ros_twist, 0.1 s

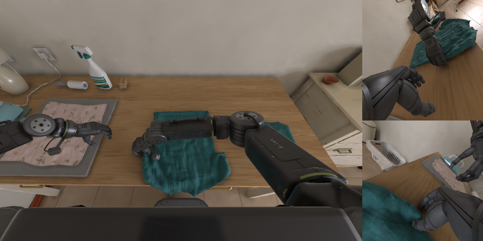R 354 179 814, 0 -1 -100, 0 100 -1, 27, tips 13 18 105, 18 58 105, 3 58 105, -11 58 102, -23 60 92. L 379 337 902, 0 0 -100, -54 84 0, 49, tips 12 -8 104, 18 -70 105, 3 -70 105, -11 -71 102, -23 -73 91. Base. Head 0 54. Camera 125 2 1402, 58 0 -81, 0 -100 0

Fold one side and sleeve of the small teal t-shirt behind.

right_twist: {linear: {x: 0.000, y: 0.000, z: 0.000}, angular: {x: 0.00, y: 0.00, z: 0.00}}
right_gripper: {position: 0.016}
right_thumb: {thumb_x: 0.000, thumb_y: 0.019, thumb_z: 0.000}
right_index: {index_x: 0.000, index_y: -0.012, index_z: 0.000}
right_middle: {middle_x: 0.000, middle_y: -0.012, middle_z: 0.000}
right_ring: {ring_x: 0.000, ring_y: -0.014, ring_z: 0.000}
right_little: {little_x: -0.001, little_y: -0.022, little_z: 0.000}
left_twist: {linear: {x: 0.000, y: 0.000, z: 0.000}, angular: {x: 0.00, y: 0.00, z: 0.00}}
left_gripper: {position: 0.050}
left_thumb: {thumb_x: 0.000, thumb_y: 0.000, thumb_z: 0.000}
left_index: {index_x: 0.000, index_y: 0.000, index_z: 0.000}
left_middle: {middle_x: 0.000, middle_y: 0.000, middle_z: 0.000}
left_ring: {ring_x: 0.000, ring_y: 0.000, ring_z: 0.000}
left_little: {little_x: 0.000, little_y: 0.000, little_z: 0.000}
cmd_vel: {linear: {x: 0.000, y: 0.000}, angular: {z: 0.00}}
head: {pan: 0.00, tilt: 0.00}
